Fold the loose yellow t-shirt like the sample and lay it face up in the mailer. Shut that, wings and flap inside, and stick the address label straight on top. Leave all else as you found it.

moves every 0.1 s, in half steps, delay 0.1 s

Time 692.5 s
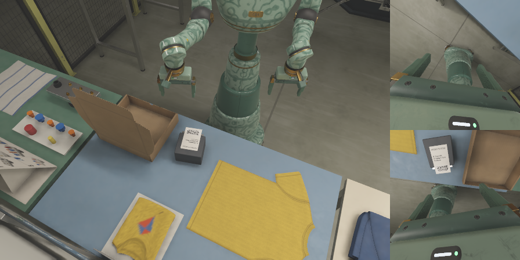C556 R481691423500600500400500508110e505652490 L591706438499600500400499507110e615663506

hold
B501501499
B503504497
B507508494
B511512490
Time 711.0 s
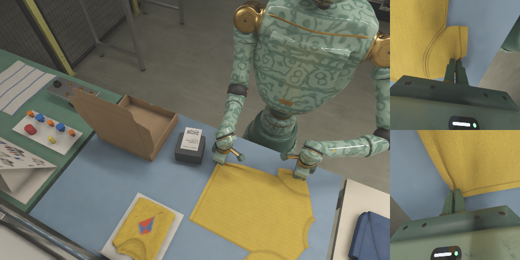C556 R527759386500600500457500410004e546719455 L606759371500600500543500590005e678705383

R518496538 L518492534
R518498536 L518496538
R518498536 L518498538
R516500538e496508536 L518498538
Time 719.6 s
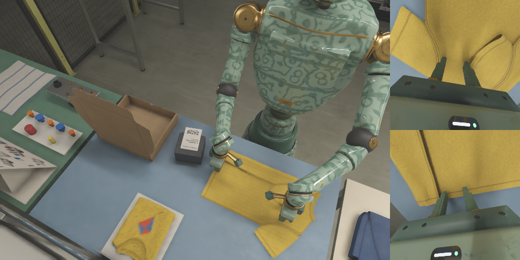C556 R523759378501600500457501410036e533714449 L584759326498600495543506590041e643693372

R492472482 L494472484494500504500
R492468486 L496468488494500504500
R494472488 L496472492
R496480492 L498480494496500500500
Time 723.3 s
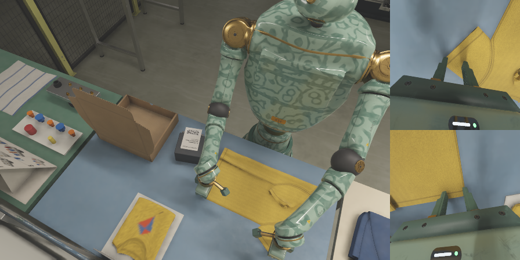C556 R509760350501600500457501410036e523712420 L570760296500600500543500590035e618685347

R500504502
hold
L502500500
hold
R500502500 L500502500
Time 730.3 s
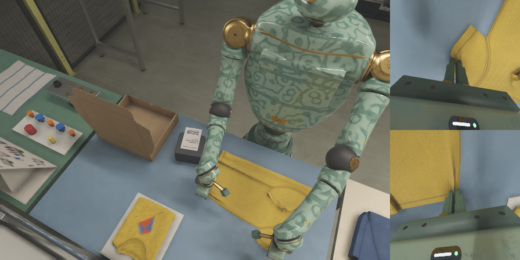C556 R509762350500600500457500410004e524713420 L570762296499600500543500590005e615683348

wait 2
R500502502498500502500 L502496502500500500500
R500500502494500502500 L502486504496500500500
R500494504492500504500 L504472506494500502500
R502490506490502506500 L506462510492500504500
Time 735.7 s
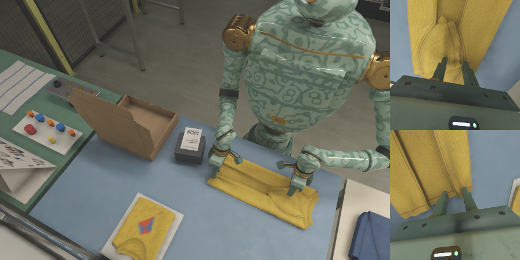C556 R519758370487595473459470414034e535724454 L596757351492598485543517589036e673707365

R504504512522500490500 L508502518516500492500
R506500512518500492500 L510500520512500494500
R506500512514500494500 L512500522508500496500
R504500512512500494500 L512498524506500496500
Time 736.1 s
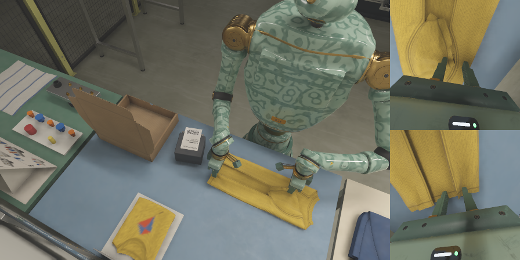C556 R520758372495599489457488411034e527723448 L598757356498600497544503590036e671707363

R506498514512500494500 L512498528506500496500
R506498514512500494500 L512498528506500496500
R506500514514500494500 L512500526506500498500
R506498512512500494500 L510500522506500498500
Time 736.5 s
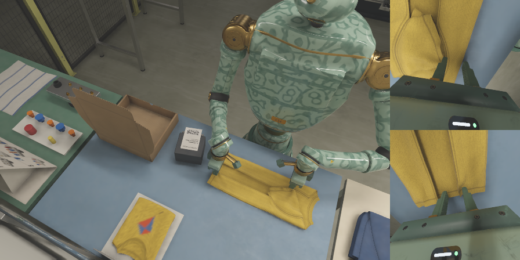C556 R521758375499600497456497410034e524722447 L600757361501600501544499590036e672707364

R504496510508500494500 L508496516506500498500
R502492508506500496500 L506492510504500498500
R504482508 L504484508
R504474506500498500500 L504476506
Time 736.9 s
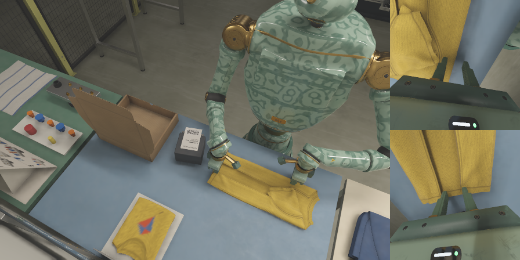C556 R522757377502600504456505410034e519720445 L602756364502600505544495590036e673706363

R502468506 L502472504
R502468504498500500500 L500472502
R500474504 L500478502
R500482502 L500484502
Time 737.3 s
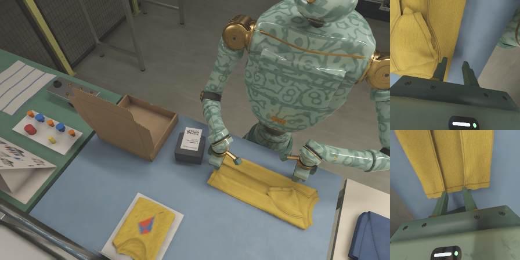C556 R523751378502600503457503410034e514719445 L602750365502600505544495590036e673704360

R500490502 L502492502
hold
hold
hold
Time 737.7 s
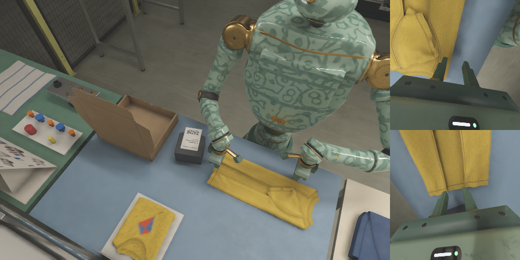C556 R523749378502600503457504410034e512718444 L603749365502600505544495590036e673703360

hold
L498498500e500478476
Le498460456
Le498454452
Le496454456
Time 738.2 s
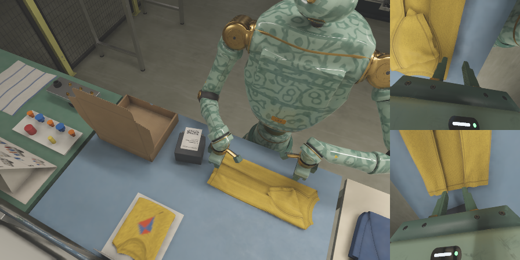C556 R523749378502600503457504410034e512718444 L602749365502600505544495590036e673696353

R500496500500500502500 L498498500500498500500e494460464
R500492502498500502500 L496496496500494500500e492476478
R496486502496500502500 L490494494500490500500
R494478504494500502500 L482490494500486502500
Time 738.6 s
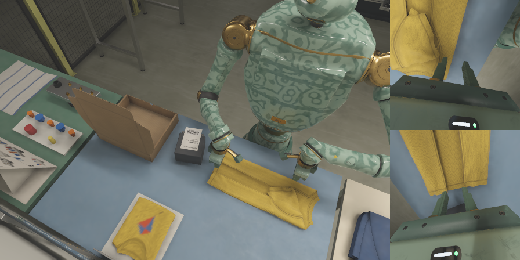C556 R522747378501600501457502410034e511718445 L601748365502600504540495592036e671691347

R490470506492500504500 L474488492498480502500
R488468508492500506500 L468486492496476500500
R484466508490500506500 L462486492496474500500
R482468508490500504500 L460488492496474500500
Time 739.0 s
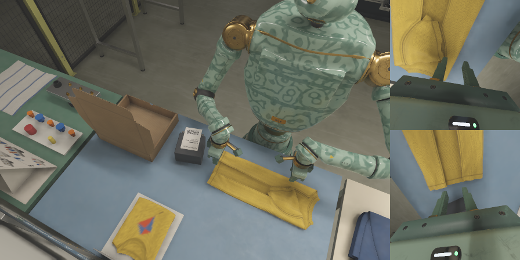C556 R520741380497600495457494410034e506716447 L595746363501600502524497597036e665691345

R478472508490500504500 L458490494496472502500
R476478510490500506500 L456492496496472502500
R474480510492500506500 L454494500498472502500
R468482510492500504500e488494522 L450498502498470500500
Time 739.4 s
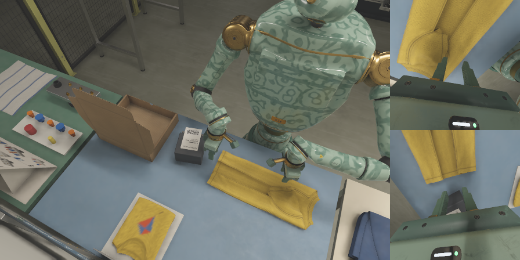C556 R515735382493599487457486411034e504715451 L585744362500600500503500600036e655691344

R464484512490500504500e492498528 L446500506498466500500
R460486514490500504500e498502530 L440500510500464502500
R458486516492500506500e502502530 L432502514500464502500
R456486514492500506500e506502530 L426502516500464500500
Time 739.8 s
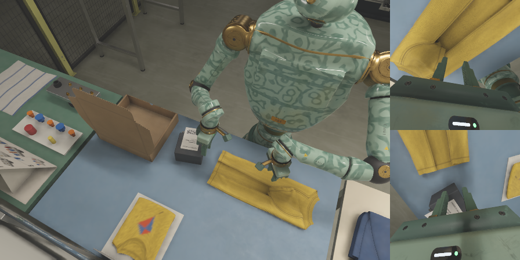C556 R507732384491598481458479412034e503715455 L574744363500600500480500598036e646691344

R456488514490500504500e510504530 L422504518500462500500
R458492516490500504500 L422504520498462502500
R460492516492500506500 L422506520498464502500
R462494516492502506500 L420506522500464502500
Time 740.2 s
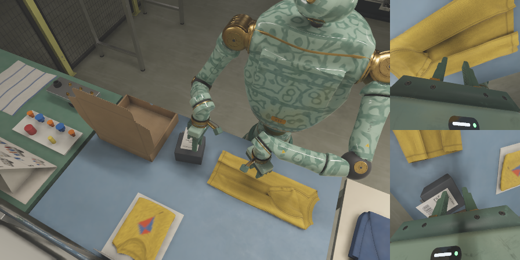C556 R497730388487596474459471414034e505716463 L555746367501600500450501587036e625691349

R464496514494502504500 L424506522500464502500
R466496514494500502500 L428508520500464502500
R468496516496500502500 L434508520498464502500
R468496516496500502500 L440508518498462502500
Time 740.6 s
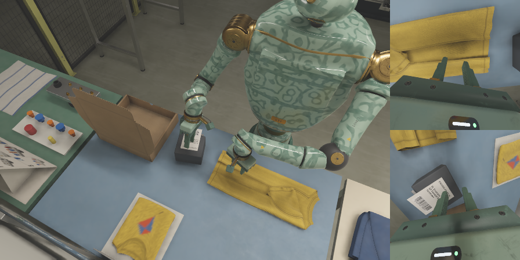C556 R490729390486594470459467415034e508717466 L541747371501600500431501572036e613691355

R468496514496500504500 L448510516500464502500
R468496514496500504500 L458512514500472502500
R468496514496500502500e522508500 L466516512500480502500
R470496514494500502500e526510496 L472520512500484502500
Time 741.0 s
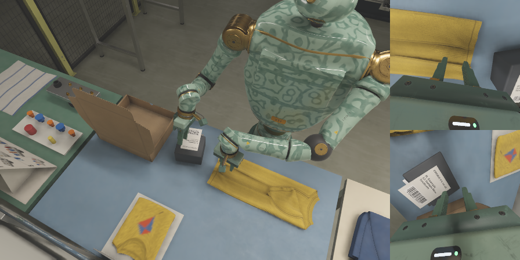C556 R482728394484593467460463416034e511718469 L529750375501600500415501553036e601689364

R472498512e522510496 L476522510498488502500
R474498512496502502500e518508494 L480522508498490502500
R478498510496502502500e516506494 L484520506500490502500
R486498508e514506494 L490516504500492500500
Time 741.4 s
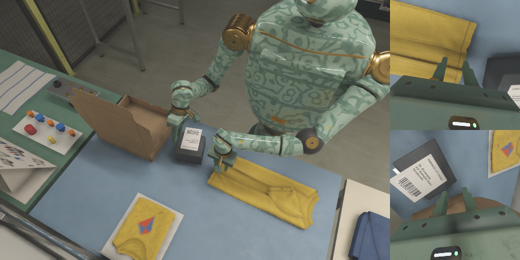C556 R476728397483592464460460418034e515720468 L525755377500600500411500545036e596689370

R492498504500500502500e510504492 L496510502500496500500
R496500502500500502500e506502496 L498504502
hold
hold
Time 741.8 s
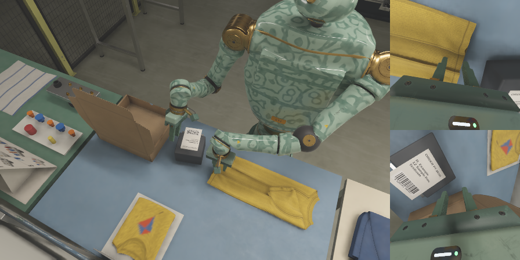C556 R475728397482591464460459418034e517720467 L524757377500600500410500543036e595689371

L502504500500500500505
L504508498
L506510496
L506512496
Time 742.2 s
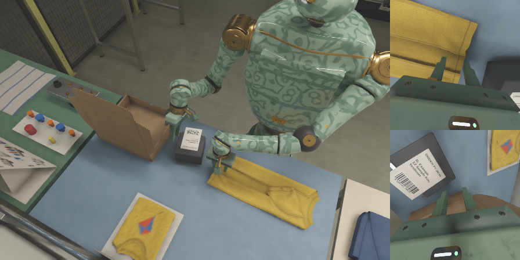C556 R475728397482591464460459418034e517720467 L525758377500600500410500543041e595690371

L504512498500500502500
L504510498
hold
L502502500
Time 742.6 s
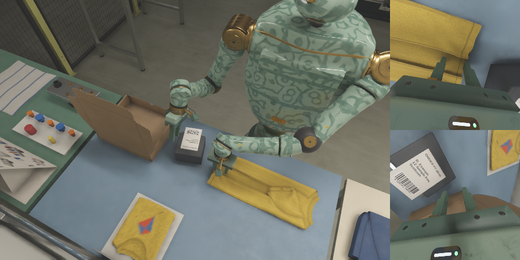C556 R475728397482591464460459418034e517720467 L525760376500600500410500543041e597691371

hold
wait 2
L500502500
L500504500
L500504502
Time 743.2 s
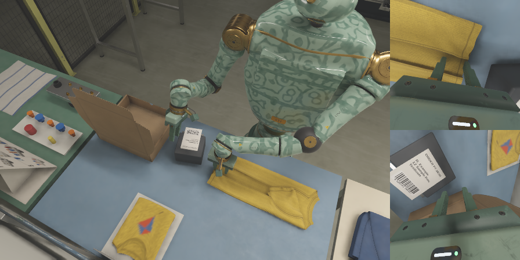C556 R475728397482591464460459418034e517720467 L525761376500600500410500543041e596691371

L500504502
L502504500
L502504500
L500506500
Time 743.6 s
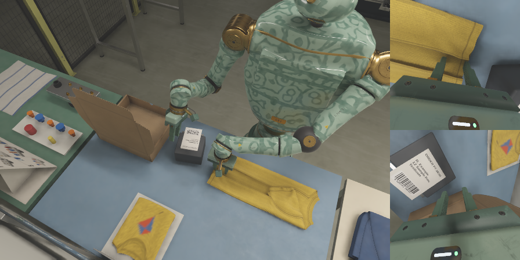C556 R475728397482591464460459418034e517720467 L525762376500600500410500543041e596691372

hold
hold
hold
L502504500500500500490
L502504500498500500490
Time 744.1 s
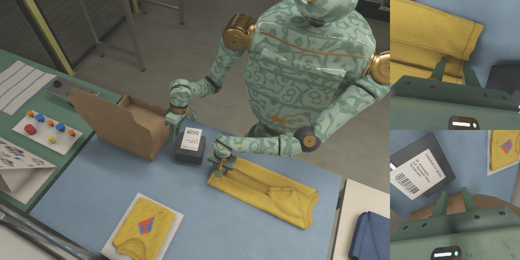C556 R475728397482591464460459418034e517720467 L525762376499600500410499543041e596691372

L502504500498500500490
L502504500500500498490
L502504500500500498490
L500504500500500500490
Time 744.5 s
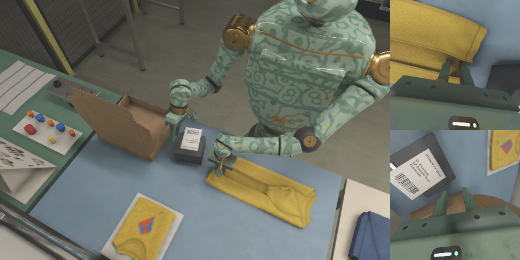C556 R475728397482591464460459418034e517720467 L525762376500600500410500543022e596691372

L502504500500500500491
L502504498500500500494
hold
hold
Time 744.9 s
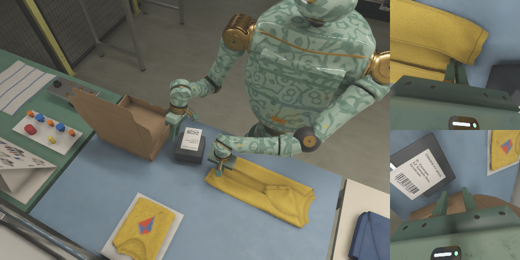C556 R475728397482591464460459418034e517720467 L525762376499600500410500544005e596691372

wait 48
L504498498
L508488496
L512474494502500502500
L518464492502498504500
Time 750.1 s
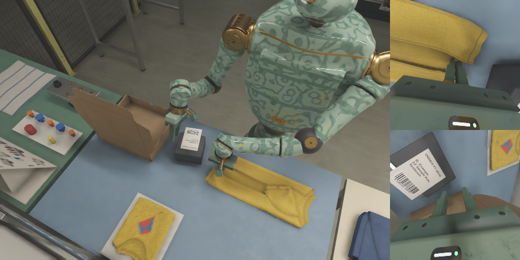C556 R475728397482591464460459418034e517721467 L527759375499600500410499544004e599692369

L524456490502498504500
L528452486502500504500
L530448484504500504500
L532448484504500504500
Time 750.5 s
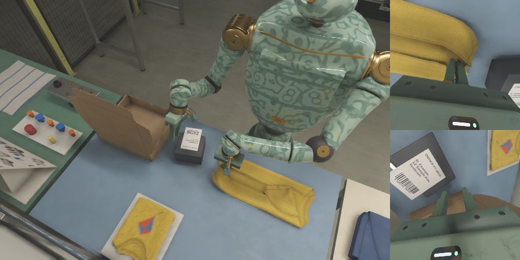C556 R475728397482591464460459418034e517720467 L532750373496600501410495543004e605692362

L534446482504500504500
L538444482504500506500
L542444480504500506500
L544448478504500506500
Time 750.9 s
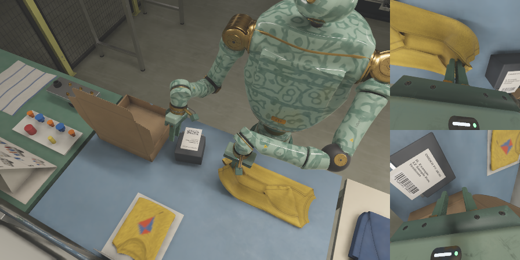C556 R475728397482591464460459418034e517721467 L541737369490599504410489543004e617689351

L544452478504500506500
L544458478506500508500
L548466476506500508500
L550470476504500506500
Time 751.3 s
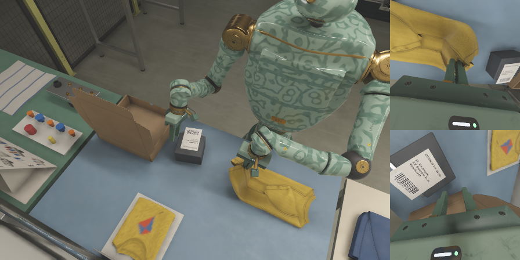C556 R475728397482591463460459418034e517720467 L549729364485599507411483542004e625687345

L550474476504500506500
L548476476504500506500
L548482476504500506500
L542486480504500506500
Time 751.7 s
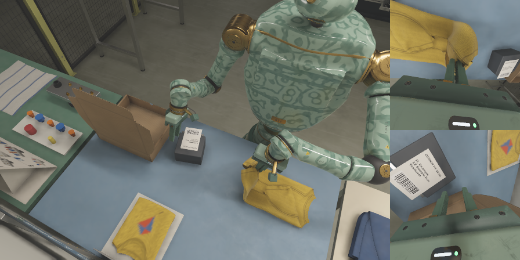C556 R475728397482591464460459418034e517721467 L560724359480597509412478542004e639685340

L532492486
L522494490502500502500e526506502
L512498494e514506504
hold
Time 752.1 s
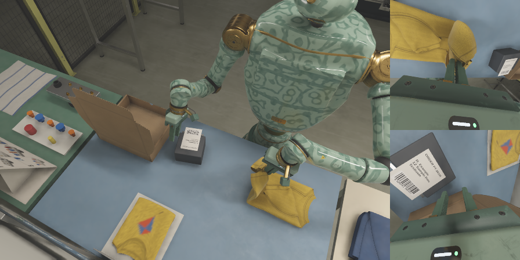C556 R475728397482591464460459418034e517720467 L566722356477597511413474541004e649685340

hold
hold
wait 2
L508500496502500504500
L516504492502500508500
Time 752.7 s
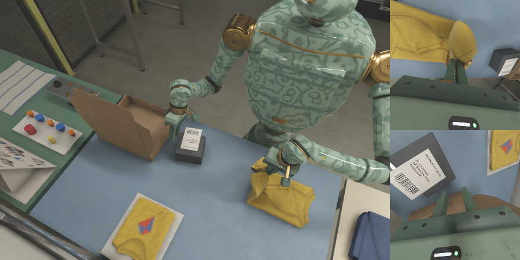C556 R475728397482591464460459418034e517720467 L566722356477597511413474541004e650685340

L528508488504500512500
L534510484508500514500
L540514482510502518500
L544518480510502522500
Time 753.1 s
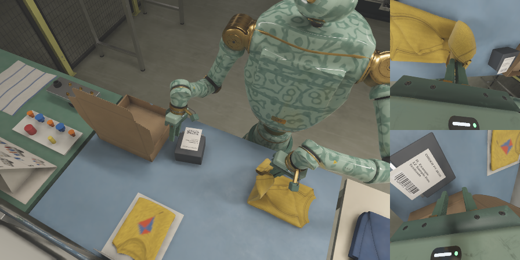C556 R475728397482591464460459418034e517720467 L572724353468593516416464540004e663689344

L544522480510500522500
L544524480510500522500
L542528480510500522500
L540530480510500520500e558514542
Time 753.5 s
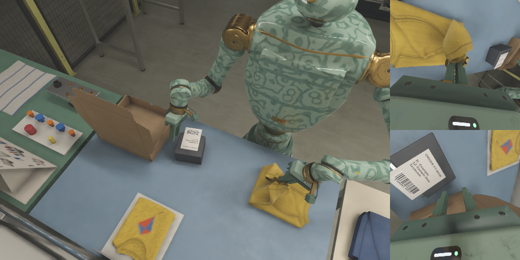C556 R475728397482591464460459418034e517720467 L581728349455586522422450538004e676692350

L538534482510500520500
L538538482510500520500
L536540484508500520500
L534540484508500518500
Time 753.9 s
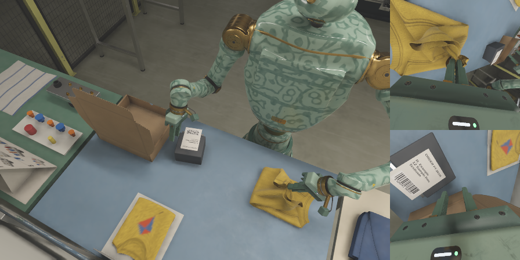C556 R475728397482591464460459418034e517721467 L589735345442577528431436533004e687694359

L530536488508500518500
L526536488508500516500
L524534488508500516500
L522532490508500516500
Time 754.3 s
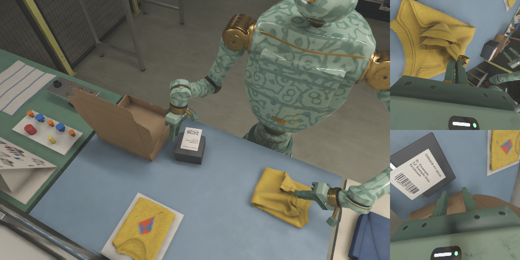C556 R475728397482591464460459418034e517720467 L595744341432566532440425529004e691696365

L520530494506500514500
L514524494504500510500
L510518496504500508500
L506512498504500506500
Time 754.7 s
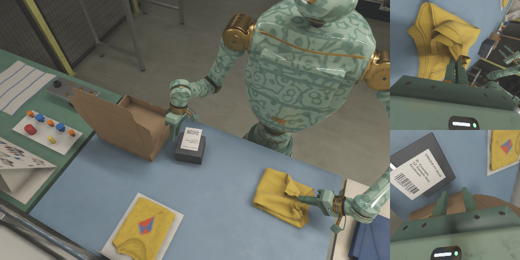C556 R475728397482591464460459418034e517720467 L600750339426557536449418525004e691700369

hold
hold
hold
hold
L502500500498500498530
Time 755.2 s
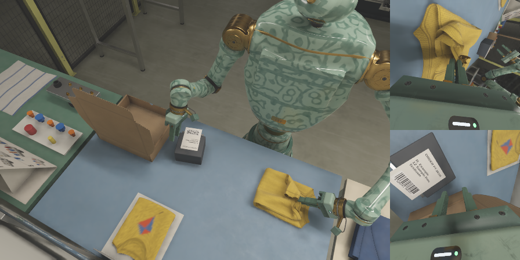C556 R475728397482591464460459418034e517720467 L600752339424554536451416524004e690700369

hold
L502500500498500496500
L500500500496500492500
L500498500494500490500
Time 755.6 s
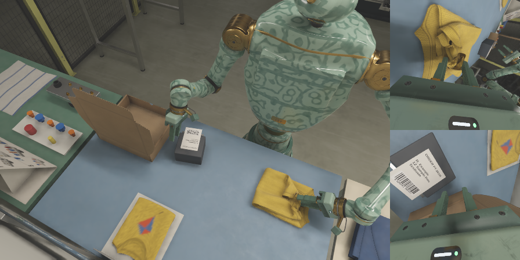C556 R475728397482591464460459418034e517721467 L601752339426557535449418525034e691699368

L502500500494500488500
L506502498492500482500
L508504496490500476500
L508504494488500474500
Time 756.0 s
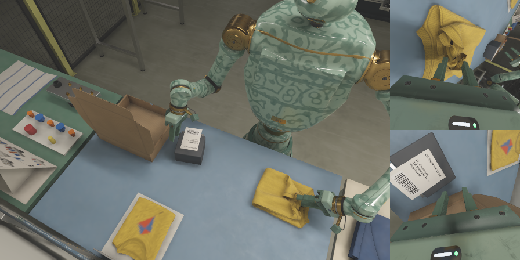C556 R475728397482591464460459418034e517721467 L601752339433567532440426529034e692697366

L510504494486500474500
L512506494488500474500
L514506494488500476500
L514504494488500474500
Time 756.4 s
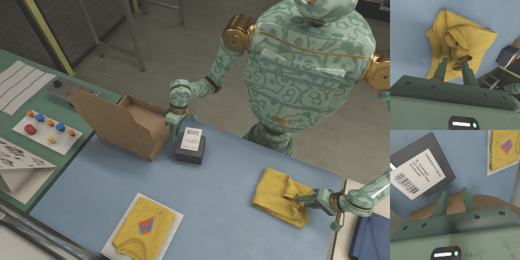C556 R475728397482591464460459418034e517721467 L603753338446580526428440534034e692695363

L514504494488500474500
L514506492486500472500
L514506492486500470500
L516504490486500472500
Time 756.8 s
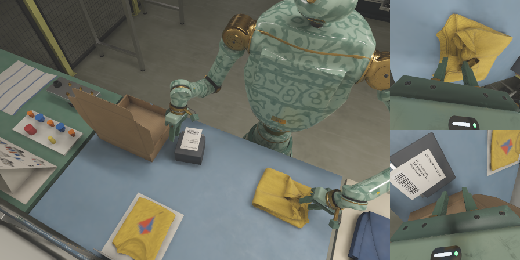C556 R475728397482591464460459418034e517721467 L607755336465592517417461540034e689693359

L518504490486500474500
L522504488488500476500
L528502486492500480500
L530500486492500482500
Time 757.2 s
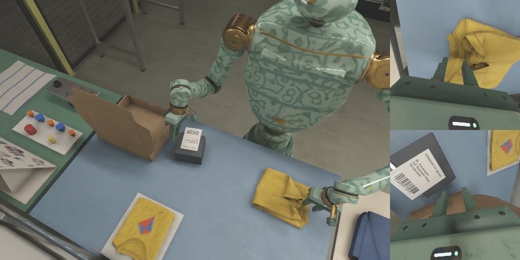C556 R475728397482591464460459418034e517721467 L611756333483598508411481542034e687692356

L530500484492500482500
L524500488492500484500
L516496492494500486500
L508484496496500490500
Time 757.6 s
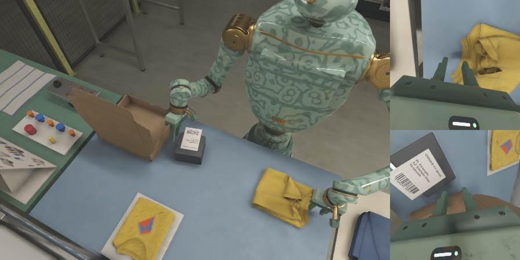C556 R475728397482591464460459418034e517721467 L616756331494600503410493543034e687691355

L504472500498500494500
L502462500
L502458500498500498500e502488492
L500464500
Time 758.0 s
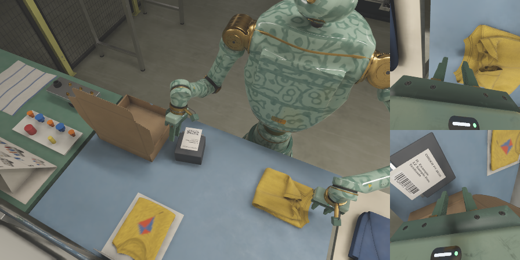C556 R475728397482591464460459418034e517721467 L618750330499600501410499543034e687688353

L500474500500500498500
hold
hold
hold
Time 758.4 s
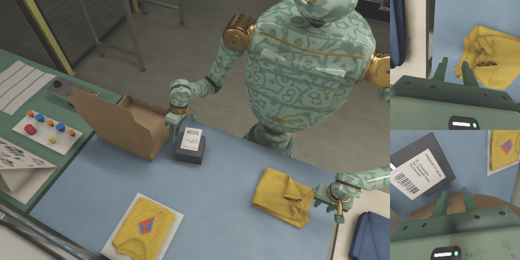C556 R475728397482591464460459418034e517721467 L618745330500600500410500543034e687687352

L500498500
L498498500500502500482
L494500502500504500500
L486500502500508500500
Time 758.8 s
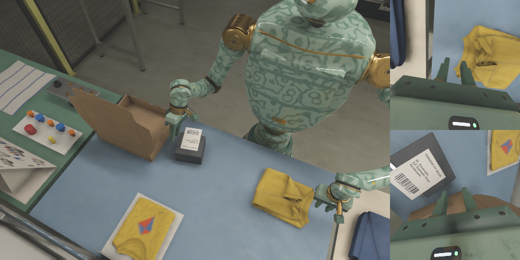C556 R475728397482591464460459418034e517721467 L617745330500600500410500544016e686687352

L476498502500512500500
L468498504500516500500
L462500504500522500500
L458500506500524500500
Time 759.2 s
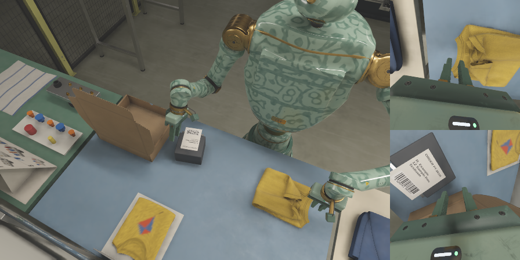C556 R475728397482591464460459418034e517721467 L612745331500600500415500553016e682688350

L458500506500524500500
L458500508498526500500
L458500508498526500500
L460502510500526500500
